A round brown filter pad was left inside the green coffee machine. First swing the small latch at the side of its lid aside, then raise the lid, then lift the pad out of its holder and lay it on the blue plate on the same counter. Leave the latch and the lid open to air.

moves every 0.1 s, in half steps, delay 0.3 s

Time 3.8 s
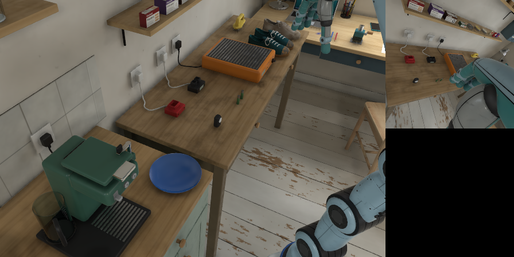C542 R581598454500600500471500596114t518487647i525624648m505625649r485625645l467623622e620628366

hold
Rm500498500
Ri497500500m500477498r500488501l500497501
Ri495500500m500448482r500451492l502474508
Ri494500499m502435454r502430465l507437495
Rm503453449r503440437l509428462
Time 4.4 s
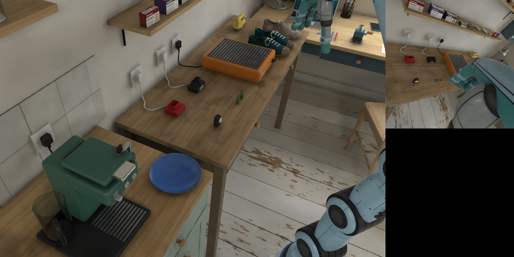C542 R581598454500600500471500596114t518487647i525624648m505623649r485625645l467623622e620628366

Rm502480463r503471444l505454445
Rm501495485r501494469l502486455
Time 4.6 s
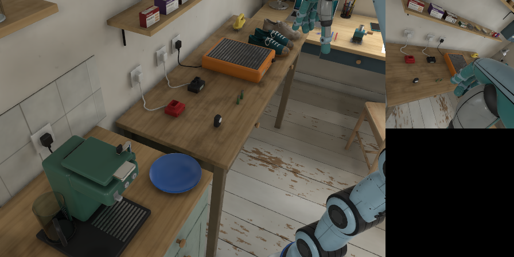C542 R581598454500600500471500596099t518487647i521623648m504585640r485592643l468607628e620628366

Rm500498492l500502483
Rm500500494r500500498l501500498
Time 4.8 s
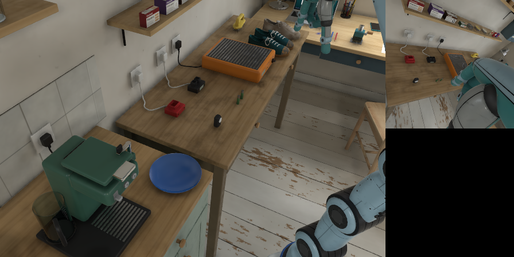C542 R581598454500600500471500596082t518487647i519620649m507554601r488549597l474549604e620628366

R488506493501498502500m500500496l501500498
R470516484502494503500
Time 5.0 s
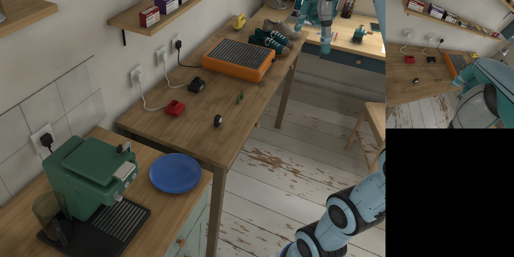C542 R581598454500600500471500596081t518487647i519619649m507552593r488547580l474546575e620628366

R446528469505488504500
R424538459506484506500l500500498
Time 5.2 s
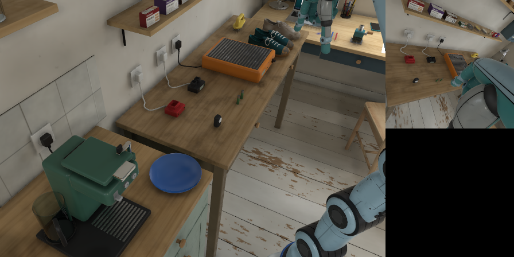C542 R581598454500600500471500596081t518487647i519619649m507552589r488547580l475546575e620628366

R411546449510480508500
R401550446508480509500
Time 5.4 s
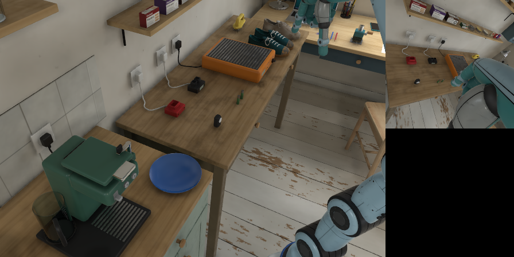C542 R578600452499600501469499595081t518487647i519619649m507552588r488547579l475546572e621628365

R397552444509478511500
R393554442509478511500
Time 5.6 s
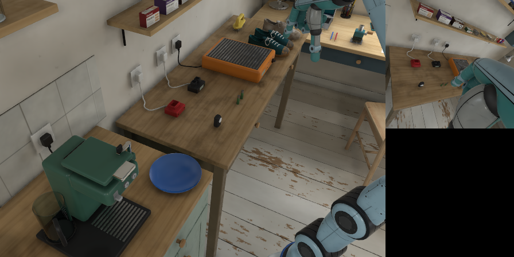C542 R572603449498600503465497593080t518487647i519619649m507552588r488547579l475546572e627629364

R389556439509476511500
R387558436511476512500
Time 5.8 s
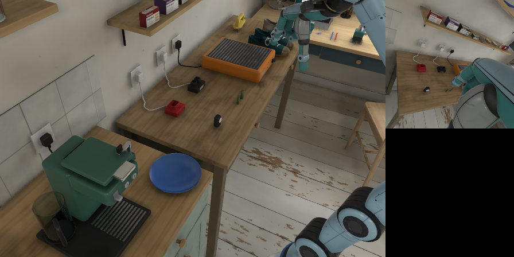C542 R563607445496600505460493591080t518487647i519619649m507552588r488547579l474546571e634630364

R386560437511476512500
R386560437509474513500
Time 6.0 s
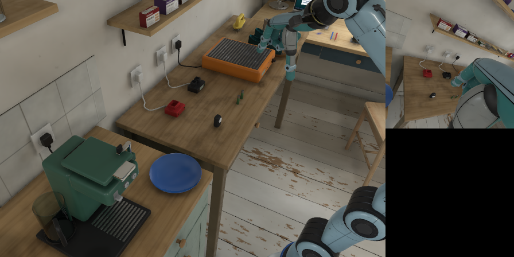C542 R554611441494599508454490588080t518487647i519619649m507552588r488547579l474546571e641631367

R386560437508474512500
R387558436508476512500
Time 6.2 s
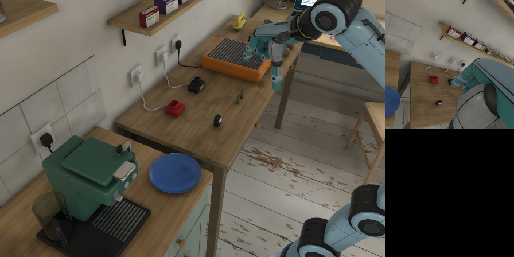C542 R545616437490599511449485585080t518487647i519619649m507552588r488547579l474546571e646632372

R386560437509476511500
R386560437509476511500
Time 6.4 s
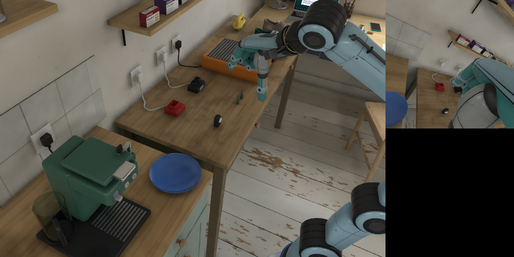C542 R535621432487598514444481580080t518487647i519619649m507552588r488547579l474546571e649632377

R384560438509476511500
R386560437508476512500
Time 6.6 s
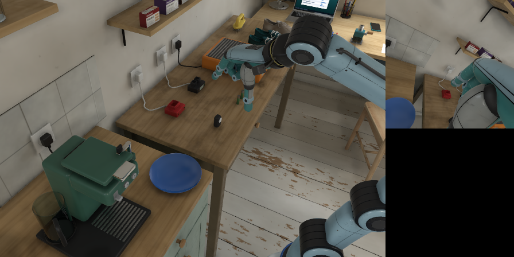C542 R526625427483597515439478576080t518487647i519619649m507552588r488547579l474546571e650632382

R385560440508476512500
R387560439507478510500
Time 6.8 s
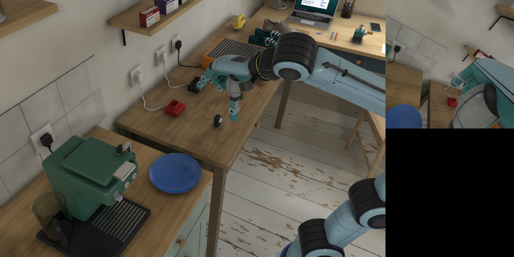C542 R516630423480596517434474571080t518487647i519619649m507552588r488547579l474546571e648631386

R385560440508478509500
R385560440508480509500
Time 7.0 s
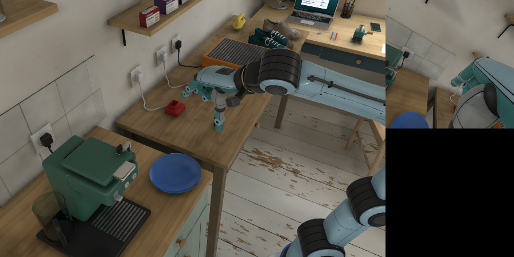C542 R506635418477595519431470566080t518487647i519619649m507552588r488547579l474546571e645631388

R386562442508480509500
R391558441507480510500
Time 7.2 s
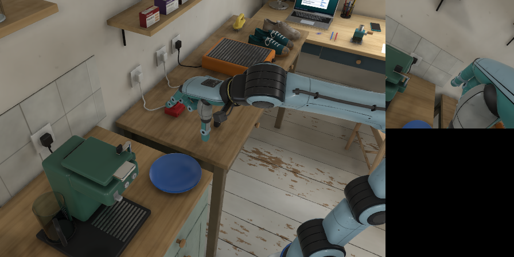C542 R497640413473594519428467561080t518487647i519619649m507552588r488547579l474546571e642630390

R398554445506482508500
R418542456506486508500
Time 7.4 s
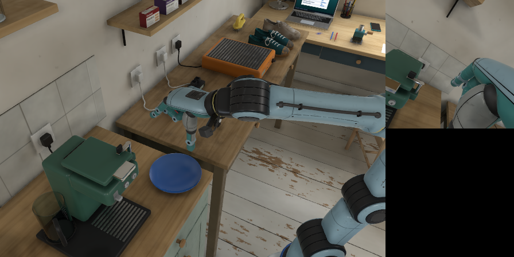C542 R487644409471593521425464555080t518487647i519619649m507552588r488547579l474546571e636628391

R438532469504490507500
R464518483
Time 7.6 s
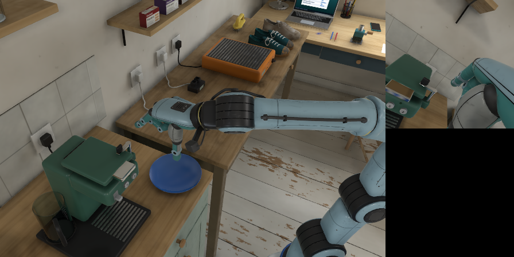C542 R478649404468592521423461550080t518487647i519619649m507552588r488547579l474546571e631628391

R484508494499496503500
hold
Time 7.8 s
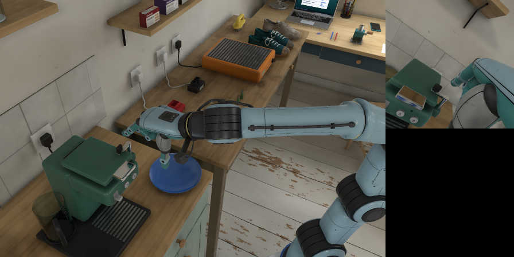C542 R471653401465591521422459547080t518487647i519619649m507552588r488547579l474546571e625627391

R500500500
hold
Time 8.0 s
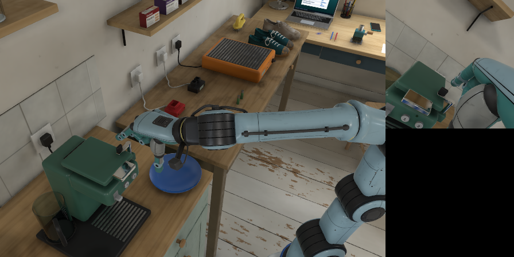C542 R468654399464591521421458545080t518487647i519619649m507552588r488547579l474546571e623627391

hold
hold
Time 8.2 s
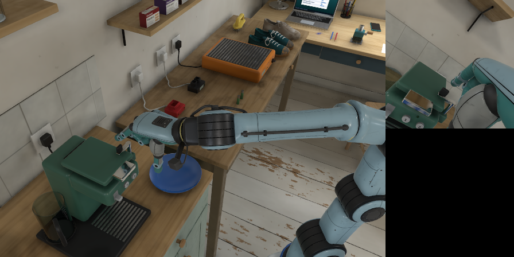C542 R468654399463591521421458545080t518487647i519619649m507552588r488547579l474546571e622627391

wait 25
R485512503500498500500
R473526506500496500500
R471544507
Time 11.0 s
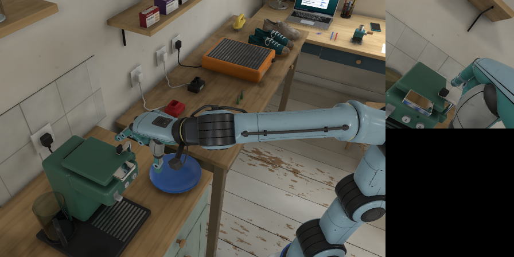C542 R468654399463591521421458545080t518487647i519619649m507552588r488547579l474546571e622627391

R481552503500496500500
R501544494
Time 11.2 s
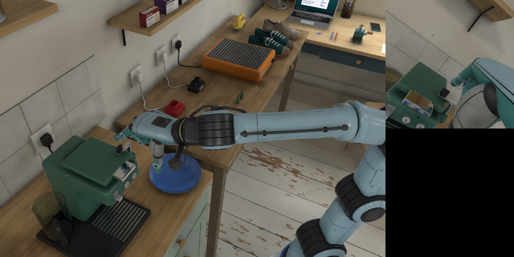C542 R467655400463591520421458544080t518487647i519619649m507552588r488547579l474546571e622627391

R517530489
R529514483
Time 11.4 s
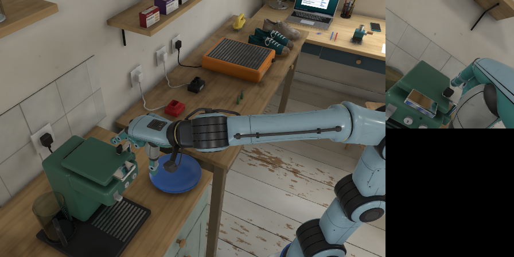C542 R464659400463591520420458544080t518487647i519619649m507552588r488547579l474546571e620627390

R534512482i499503499
R537510483
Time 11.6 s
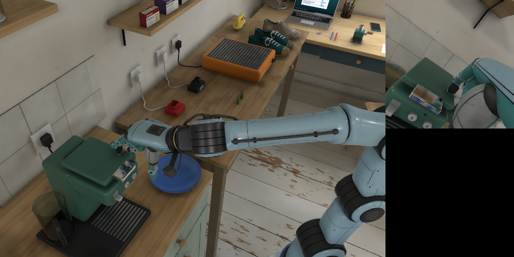C542 R464662400463591520420458543082t518487647i518622649m507552588r488547579l474546571e620627390

R538508489
R540504495
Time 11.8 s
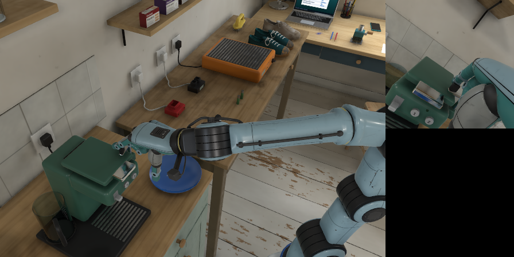C542 R467663399462590520420457543083t518487647i518624648m507552588r488547579l474546571e622627391

R542502501i501497501
R541500507i501496502
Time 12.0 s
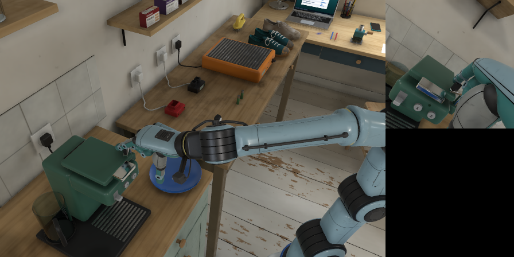C542 R469663397462590520420457543085t518487647i517627647m507552588r488547579l474546571e625627391

R537500512i501496502
R530498516i500496501
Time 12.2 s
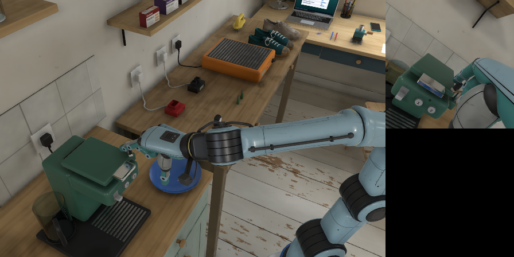C542 R473664397462590520420457543085t518487647i517628646m507552588r488547579l474546571e627628392

R523500516
R515500512i499498501
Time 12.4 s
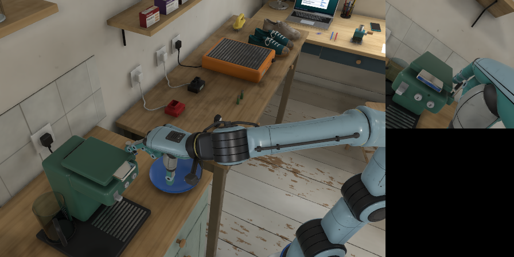C542 R476664397463591520420458543084t518487647i519626647m507552588r488547579l474546571e631628393

hold
Ri499499500
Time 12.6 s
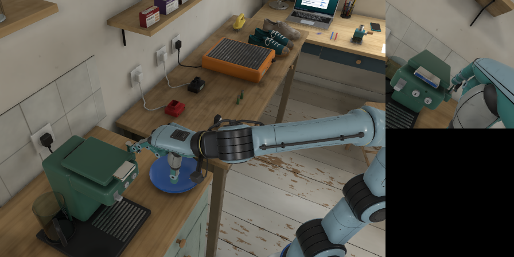C542 R478664398463591520420458543083t518487647i519623648m507552588r488547579l474546571e634629393

hold
Ri499500500
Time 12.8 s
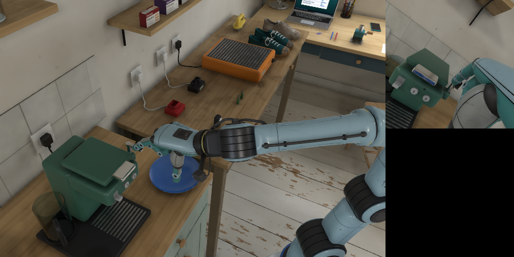C542 R480664399463591520420458543083t518487647i519623648m507552588r488547579l474546571e635629393

Ri499501500
hold
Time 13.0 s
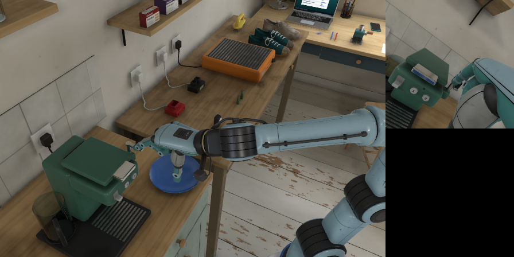C542 R480664399463591520420458543082t518487647i519622648m507552588r488547579l474546571e636629393

R507502493503500505500i499501499
R517506479508500512500
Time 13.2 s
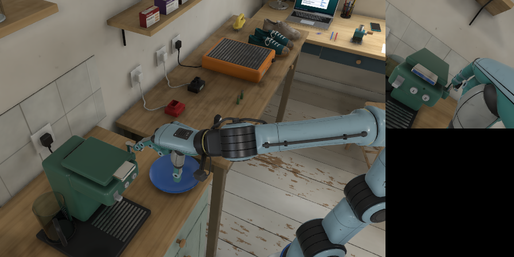C542 R480664399463591520420458543082t518487647i519623648m507552588r488547579l474546571e635629393

R526518463512500521500i498501499
R527532451516502530500i499504499
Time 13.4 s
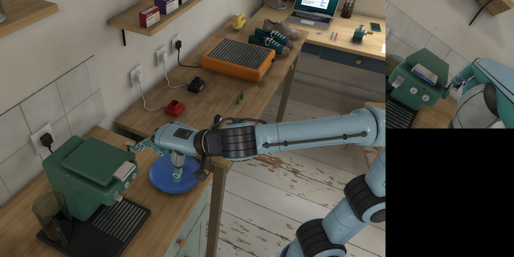C542 R480664399463591520420458543082t518487647i518623648m507552588r488547579l474546571e635629393

R519548446518500538500i500505499
R506560445521500542500e491506530
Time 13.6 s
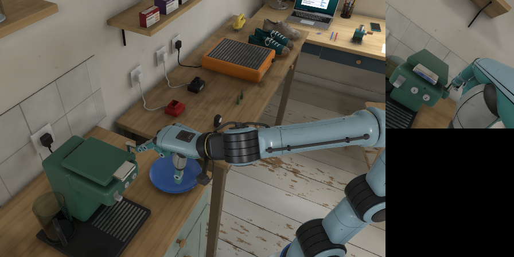C542 R481664398460589522421454542081t518487647i518619649m507552588r488547579l474546571e637630393

R495570446522498543500i501501500
R486576447522498543500
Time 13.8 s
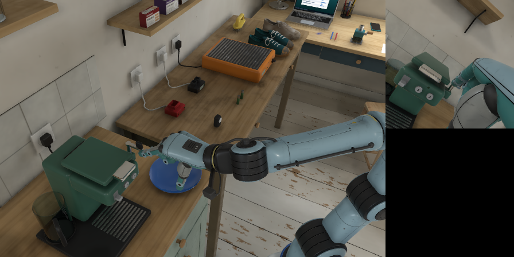C542 R483667394453584527426446540082t518487647i517622648m507552588r488547579l474546571e640631396

R477568458519498543500
R462556472516498535500
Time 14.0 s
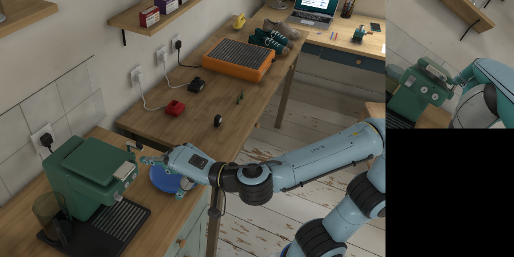C542 R483671390443576532433435536082t518487647i517622648m507552588r488547579l474546571e640632399

R451538492511498527500
R447522507507498514500
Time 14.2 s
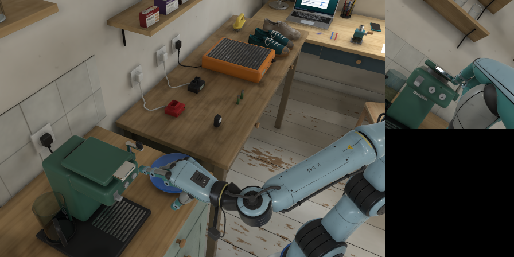C542 R481677386435566537441425531083t518487647i518624648m507552588r488547579l474546571e636632400

R454502514504500509500
R469478511
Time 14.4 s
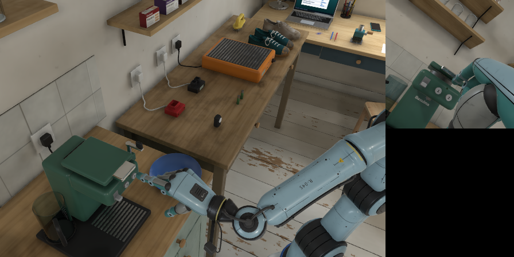C542 R478681384428558539449418527083t518487647i518624648m507552588r488547579l474546571e630632398

R483456507501500502500
R492434503499500498500
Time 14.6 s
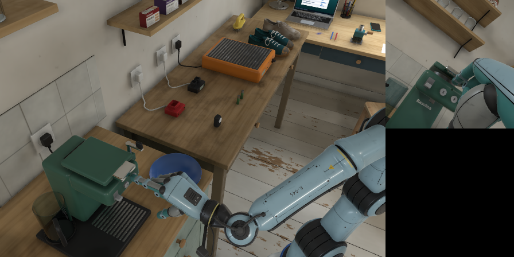C542 R473682385426554540452416525083t518487647i518624648m507552588r488547579l474546571e625632396

R495416503498500497500
R491400504496500493500i500503499
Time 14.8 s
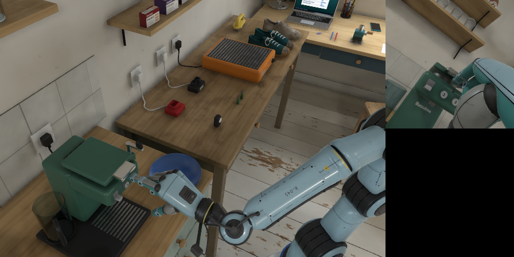C542 R471681386425553540453415525082t518487647i518623648m507552588r488547579l474546571e622631394

R484390508496500491500
R476386511494500487500
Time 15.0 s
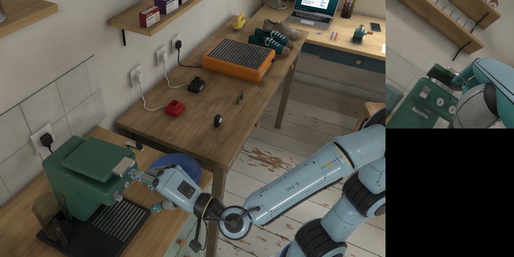C542 R470675386426553540453415525082t518487647i518622648m507552588r488547579l474546571e624631395

R466386518493500486500i500503499
R456388520492498484500
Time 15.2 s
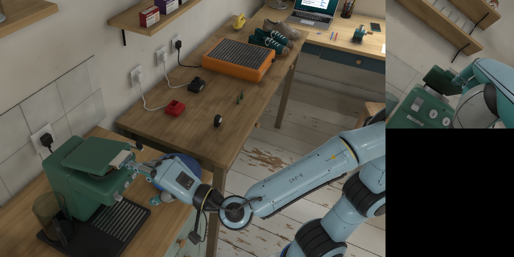C542 R469667386427555540451417526082t518487647i518622648m507552588r488547579l474546571e626631395

R446394527492498484500i500503499
R436400531493500486500i500504499
